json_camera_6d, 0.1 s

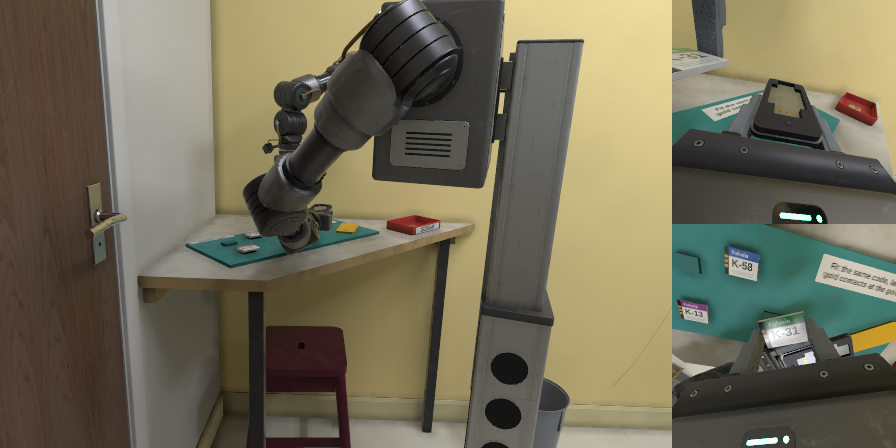R -140 -85 1322, -5 97 23, 34 -20 92, 55. L -50 -32 1345, 18 -22 96, 98 8 -17, 58. Base. Camera 1214, 4 -97 -23
{"right": {"position": [-0.140, -0.085, 1.322], "rotation": [-0.940, -0.121, 0.318, 0.337, -0.203, 0.919], "gripper": 0.055}, "left": {"position": [-0.050, -0.032, 1.345], "rotation": [0.037, -0.973, -0.228, 0.983, 0.076, -0.165], "gripper": 0.058}, "base": [0.000, 0.000, 0.000]}

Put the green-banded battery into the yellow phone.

{"right": {"position": [-0.085, -0.084, 1.337], "rotation": [-0.969, -0.093, 0.231, 0.246, -0.214, 0.945], "gripper": 0.045}, "left": {"position": [-0.050, -0.033, 1.345], "rotation": [0.037, -0.972, -0.230, 0.983, 0.076, -0.165], "gripper": 0.048}, "base": [0.000, 0.000, 0.000]}
